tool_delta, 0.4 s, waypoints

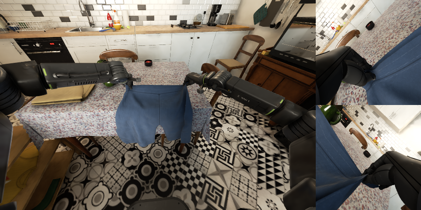R 164 339 533, -23 88 42, -50 -48 72, 0, tips 12 38 105, 19 45 106, 2 43 107, -11 39 103, -23 40 91. L -154 338 510, -1 98 20, 6 20 -98, 0, tips 13 -34 104, 18 -42 106, 3 -43 106, -11 -38 102, -23 -40 92. Base. Head -5 43. Camera 391, 0 69 73, 100 0 0

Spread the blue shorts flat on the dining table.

R479529523500501499500t507542472i496473486m503485491r500499499l500500500 L499459514500500499500t505463475i497523487m501513491r500501500 B500500500
